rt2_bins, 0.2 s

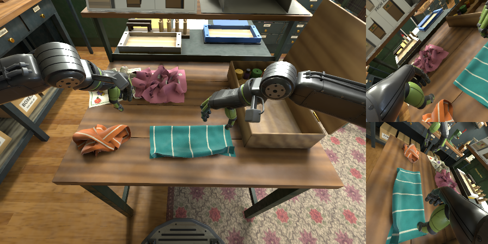R 436 -100 94, 0 0 -100, 49 87 0, 60, tips 15 9 124, 21 84 125, 4 84 125, -13 85 122, -28 86 109. L 468 192 146, 1 0 -100, -96 27 -1, 29, tips 15 -25 124, 21 -69 125, 4 -69 125, -13 -69 122, -27 -71 109. Base. Head 0 52. Camera 98 14 525, 61 -1 -79, 0 -100 1

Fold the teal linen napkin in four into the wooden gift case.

0 126 142 124 127 128 152 98 128 128 128 128 128 128 128 128 128 128 128 128 128 128 128 128 128 128 128 128 128 178 128 128 128 128 128 128 128 128 128 128 128 128 128 128 128 128 128 128 128 128
